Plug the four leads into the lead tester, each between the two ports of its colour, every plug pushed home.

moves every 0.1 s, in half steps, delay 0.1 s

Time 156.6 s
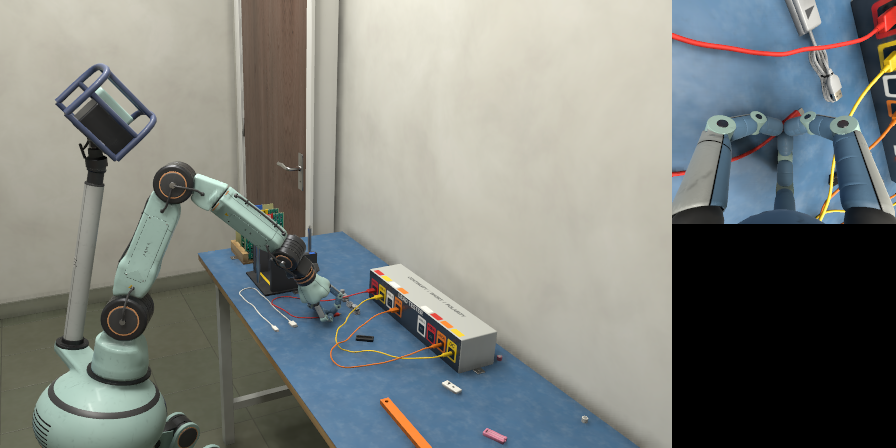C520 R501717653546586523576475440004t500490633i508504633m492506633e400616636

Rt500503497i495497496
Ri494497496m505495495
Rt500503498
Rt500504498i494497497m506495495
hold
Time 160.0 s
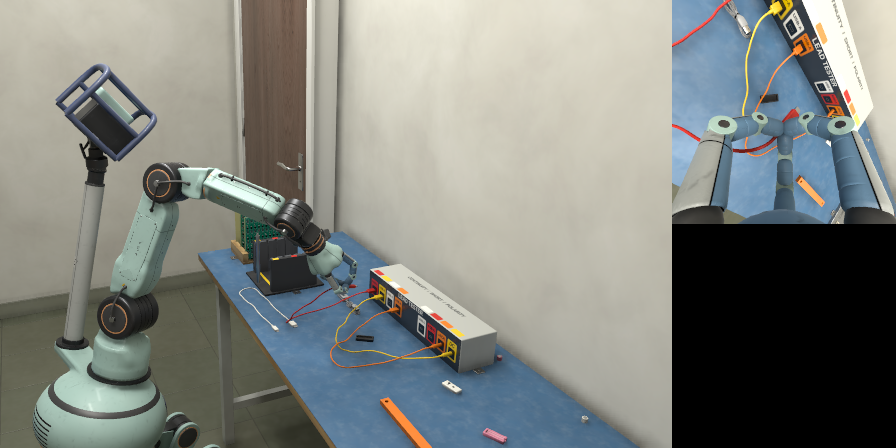C520 R514677611553580526572474435001t500491632i507503633m493506633e401615627

R570532415504504495500t500514490i481490483m518488483
R580550445504502493500t500514489i480489481m519487482
R586566472505502491500t500516487i479488478m521486479
R587576495504500493500
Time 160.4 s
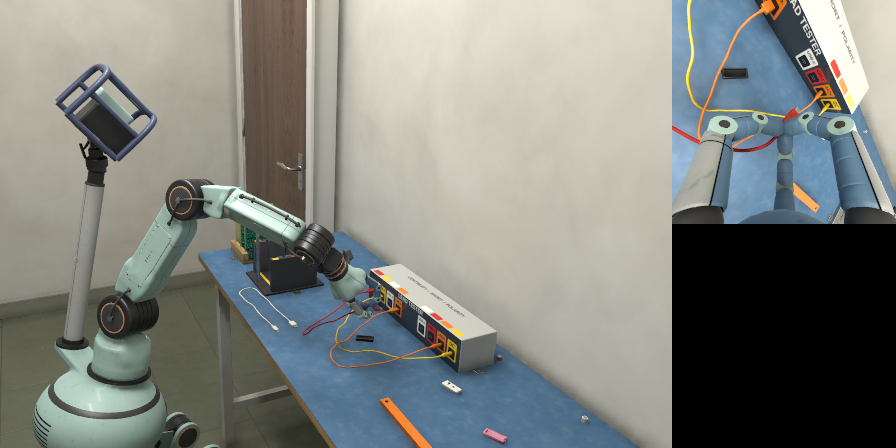C520 R531687598557577528570473433001t500491632i507503633m493506633e418624617

R587580510504500493500
R583574523502500492500i478488478
R581566531502500492500
R564550530
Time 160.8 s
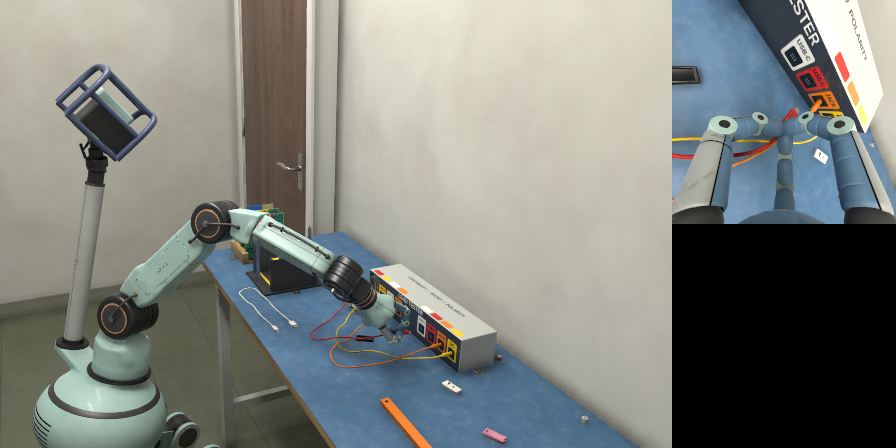C520 R550703602560574531569472433001t500491632i507503634m493506633e433637612

R545534524
R524516516501500498500
Rt500513490i482491483m518488484
Rt500512491i484492484m516489485
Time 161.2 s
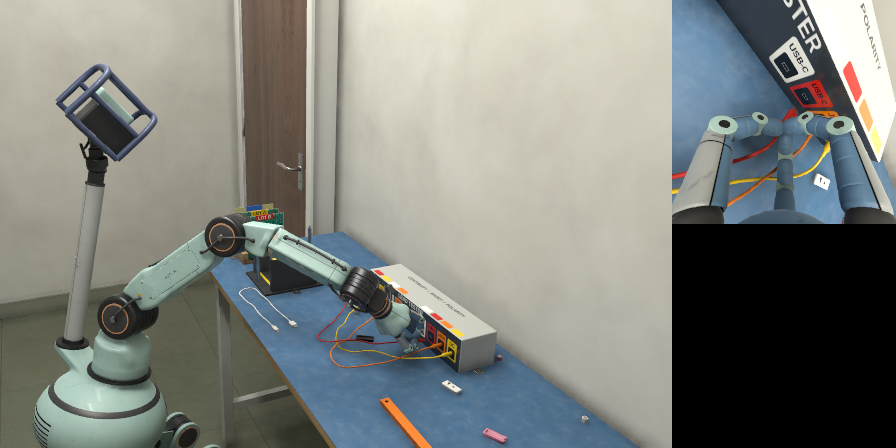C520 R556708605561573531569472433001t500491632i506503634m493506633e438642612

hold
hold
hold
hold
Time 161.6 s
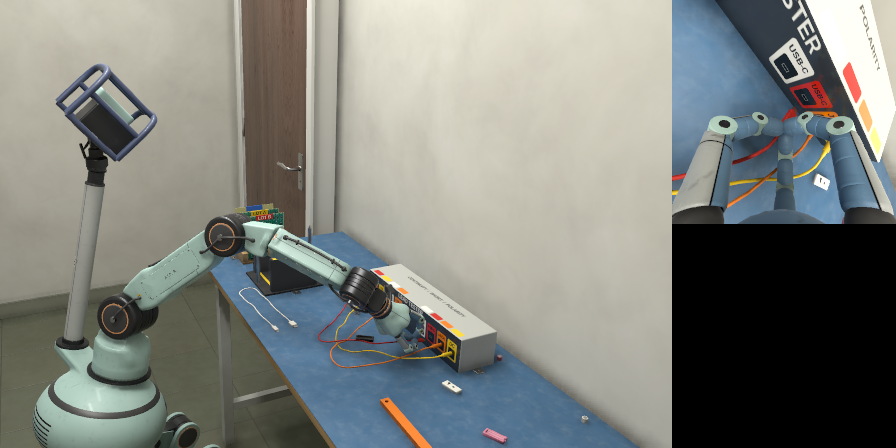C520 R556708605561573531569472433001t500491632i506503634m493506633e438642612

hold
hold
hold
hold
hold
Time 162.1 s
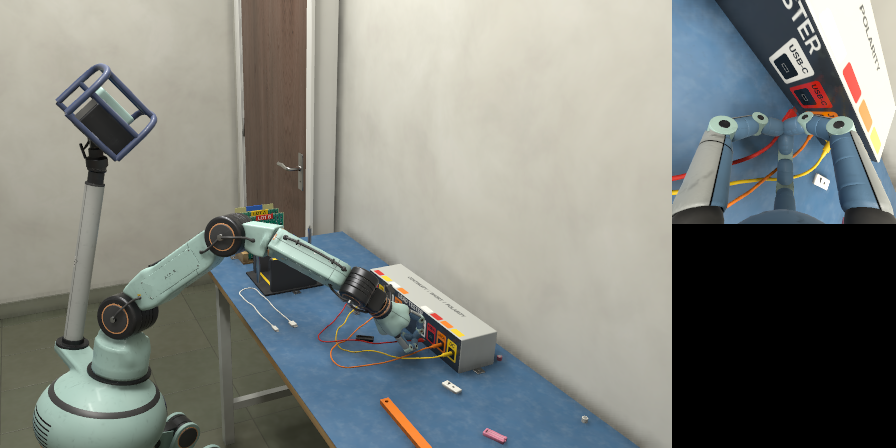C520 R556708605561573531569472433001t500491632i506503634m493506633e438642612

hold
hold
hold
hold
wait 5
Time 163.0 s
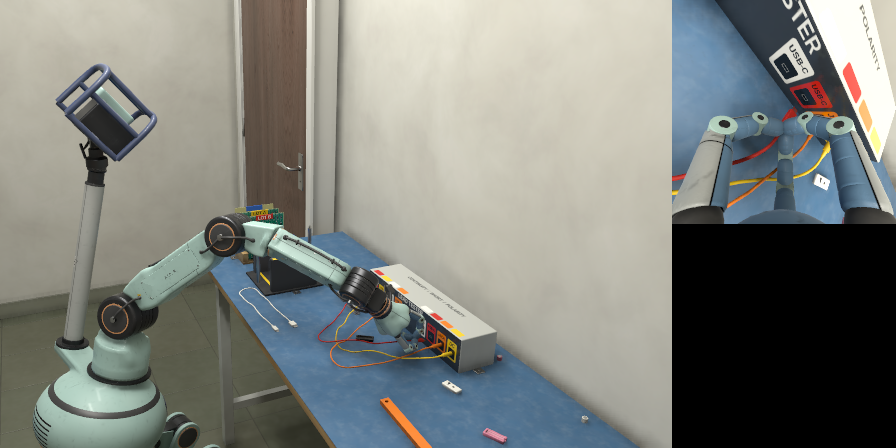C520 R556708605561573531569472433001t500491632i506503634m493506633e438642612

hold
R500502500501500498500
R503502503505500489500
R507502504508500480500
R508502507508500480500
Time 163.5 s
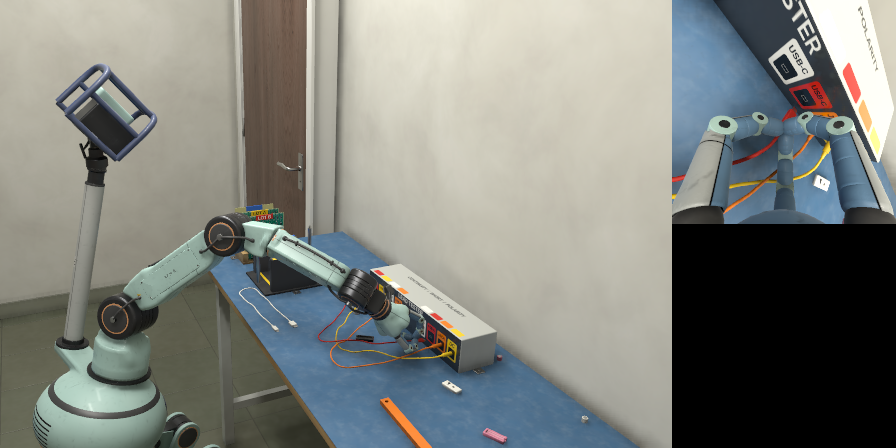C520 R557708606565569533567470432001t500491632i506503634m493506633e437641612

R508502507507500483500
R505502504503500489500
hold
hold
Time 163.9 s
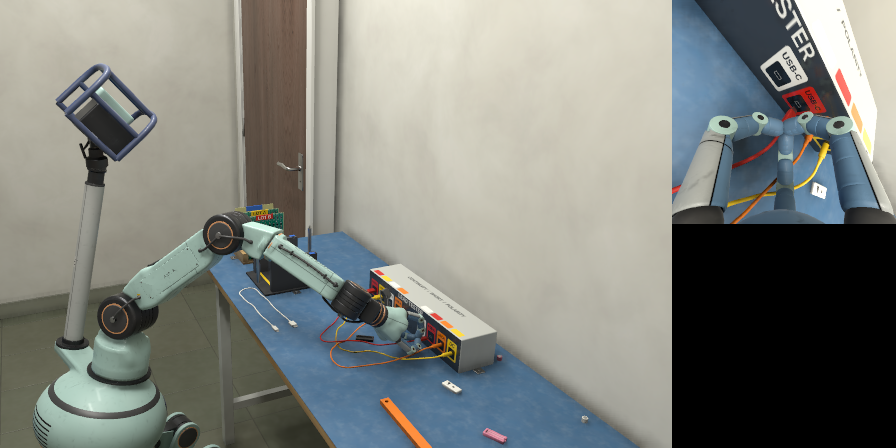C520 R558708607572560536563465431001t500491632i506503634m493506633e437640612

hold
hold
hold
hold
hold
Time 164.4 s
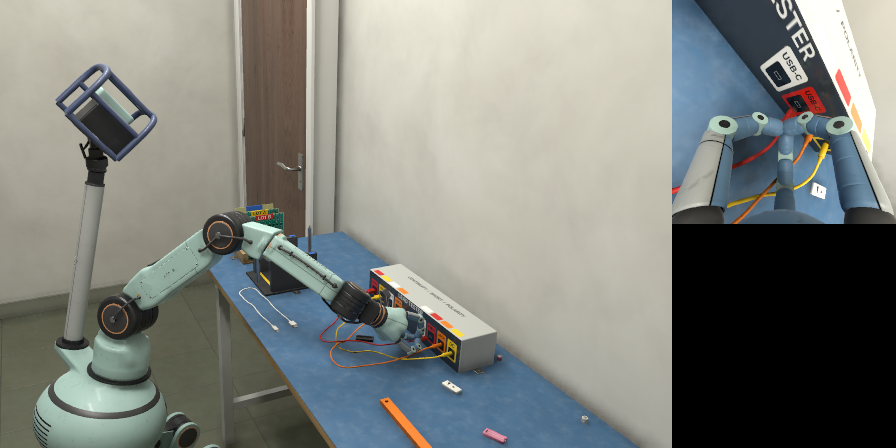C520 R558708607572560536563465431001t500491632i506503634m493506633e437640612

hold
hold
hold
hold
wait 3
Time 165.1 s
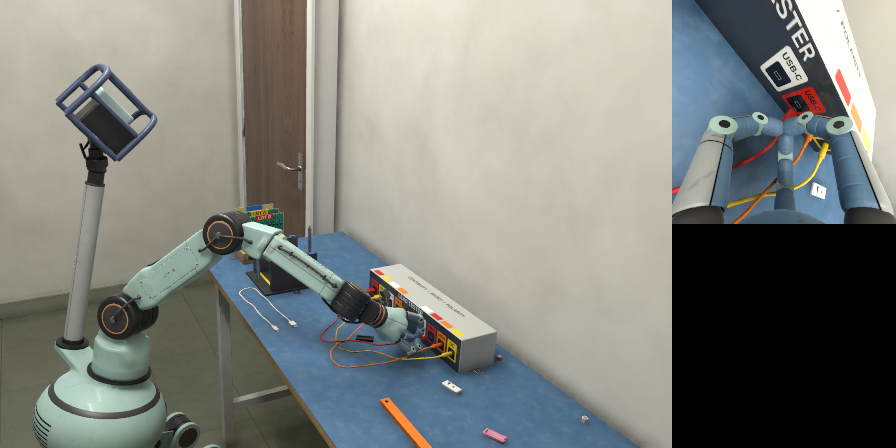C520 R558708607572560536563465431001t500491632i506503634m493506633e437640612

hold
hold
hold
hold
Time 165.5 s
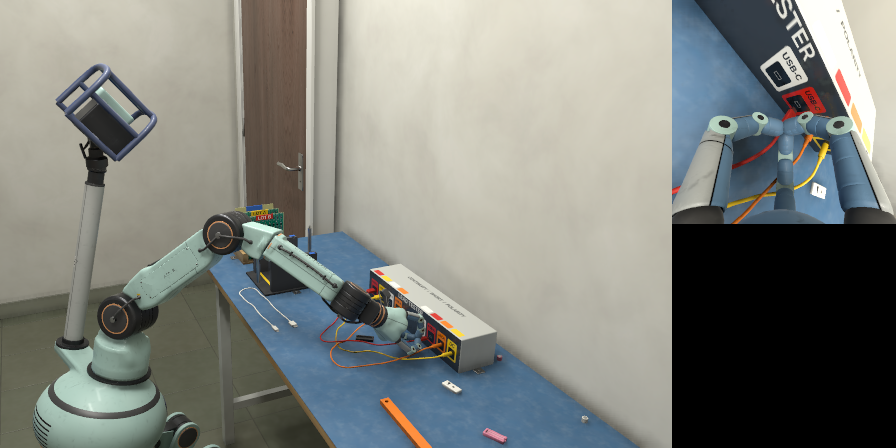C520 R558708607572560536563465431001t500491632i506503634m493506633e437640612

hold
hold
R502500501
R505500504502502501500
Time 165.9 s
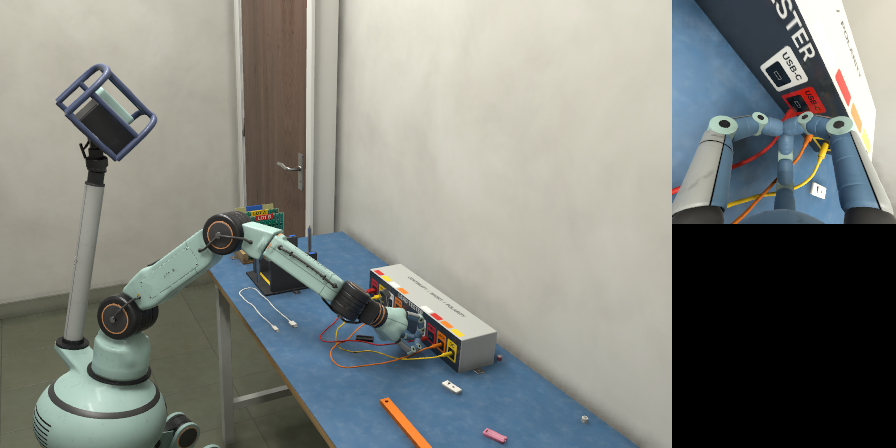C520 R558708607572560536563465431001t500491632i506503634m493506633e437641612

R507500504502504501500
R509500505
R511500505500502500500
R509500505
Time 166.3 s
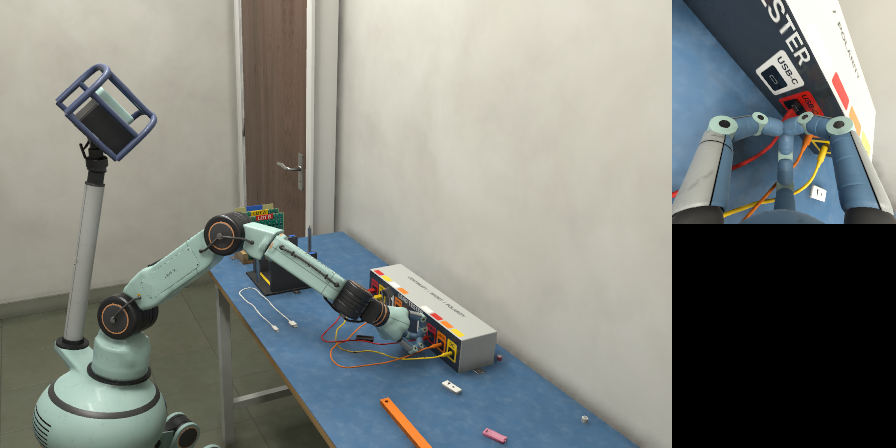C520 R560708608572560535562466429001t500491632i506503634m493506633e438641613

R509500505t500514490i482491482m518487483
Rt500515489i480490480m520487481
Rt500517487i479489477m521486478
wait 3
R513502506t500519484i476487472m524484473
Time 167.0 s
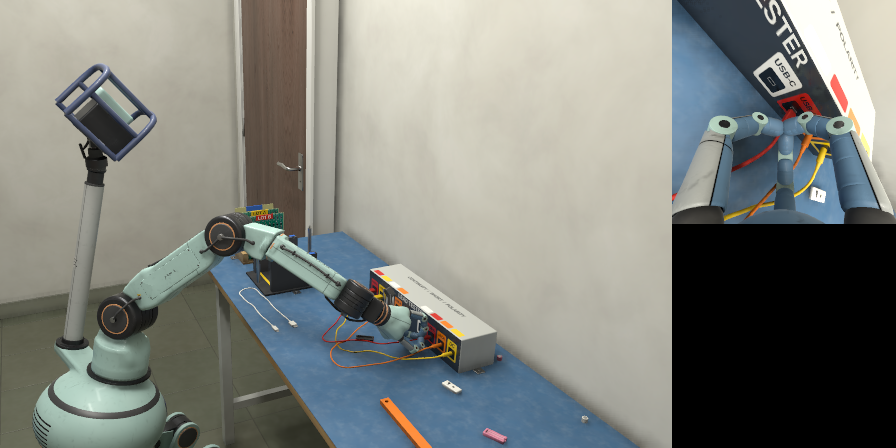C520 R560708608572560534562466429001t500491632i506503634m493506633e438642613

R519504508t500520483i475486471m525483472
R520504510m525483471
R520504510
R522504511
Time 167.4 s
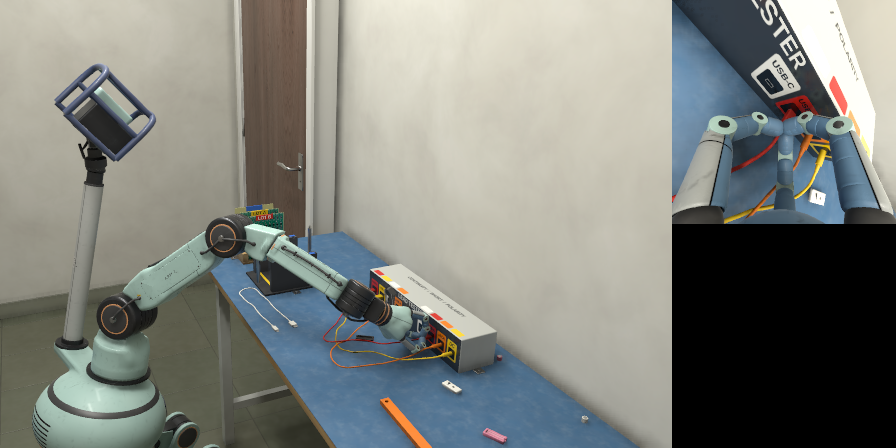C520 R561708609572560534562466429001t500491632i506502633m493506633e439643613

hold
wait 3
R514504508
R507504504
R501502502
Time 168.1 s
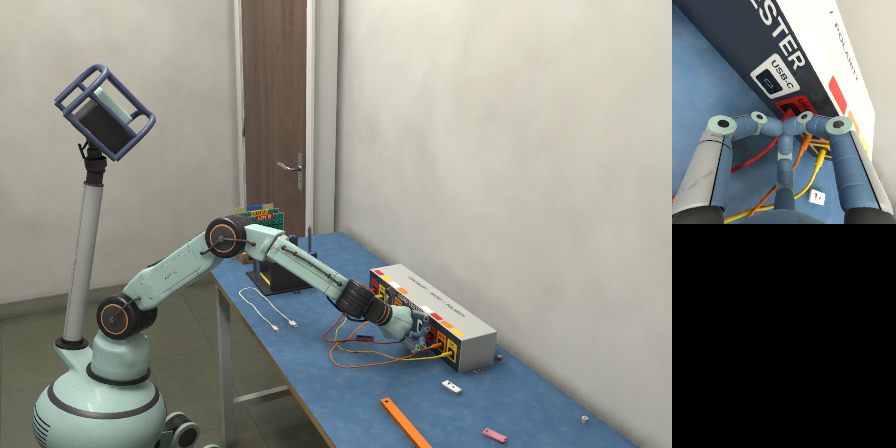C520 R561708609572560534562466429001t500491632i506502633m493506633e439642613

R498502499
R498502499
hold
hold
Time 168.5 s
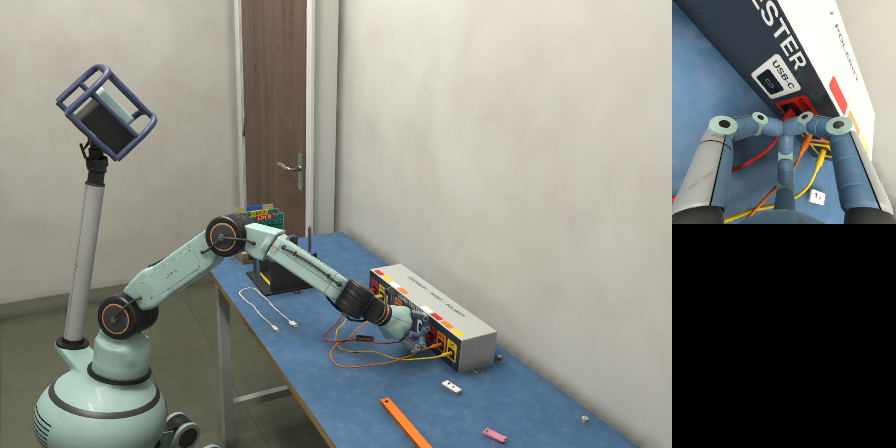C520 R561708609572560535562466429000t500492632i506503634m493506633e438642613

R498502499t500518485i477488474m523484475
Rt500509492i487494486m513490486
Rt500497498i502502496m499498496
Rt500493500i507505499m494501499
Rt500492501i508506500m492501500
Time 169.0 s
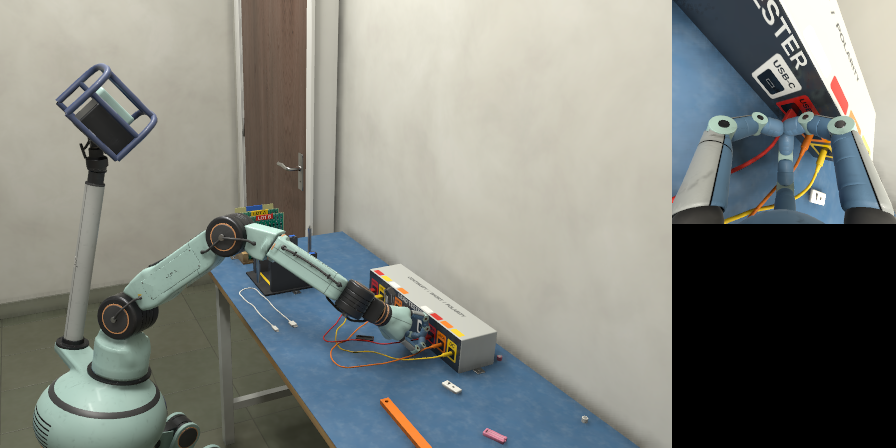C520 R561708609572560534562466429004t500489631i508504631m492506631e438642613

Rm492502501
Rt500498501i503502501m495502501
hold
Rt500501500i499499500
hold
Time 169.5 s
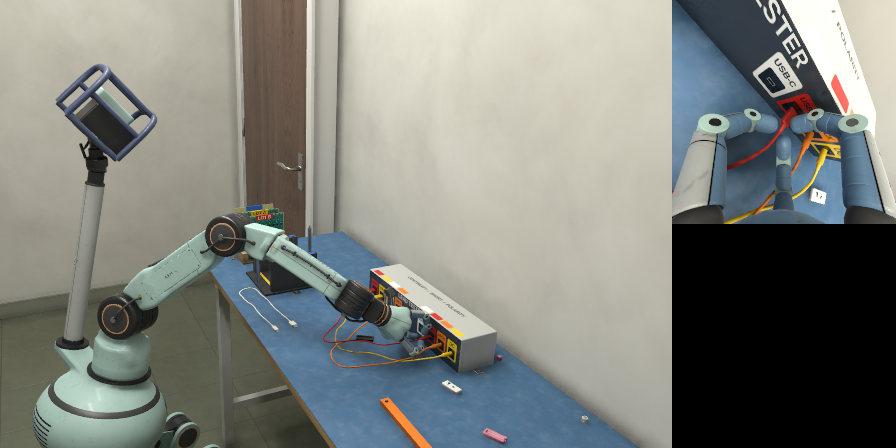C520 R561708608572560534562466429017t500484633i513508633m485508632e438642613

hold
R485480493t500496500i504502500m496503501
R469458484m495503501
R458438479498502508500m498502500
R456432480493504517500
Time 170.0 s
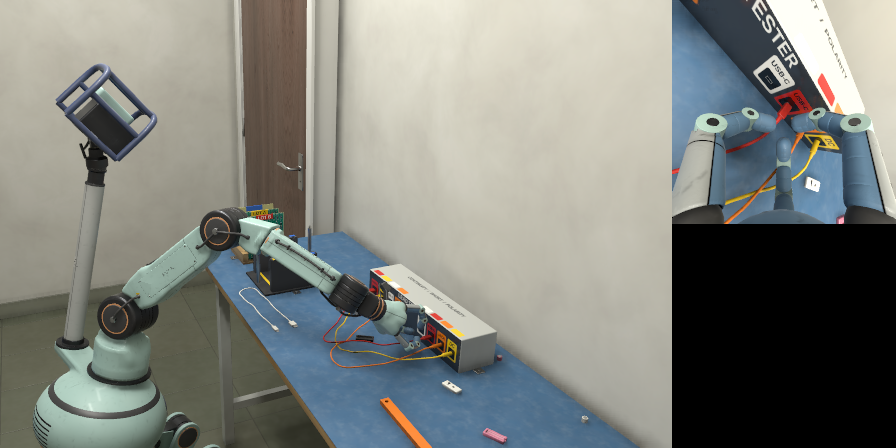C520 R555700605571561534562467429024t500481633i517509633m481511633e433636613

R457438489489508528500m502499500
R460450500486514540500m502499500
R451464516482520551500
R439472528481524557500
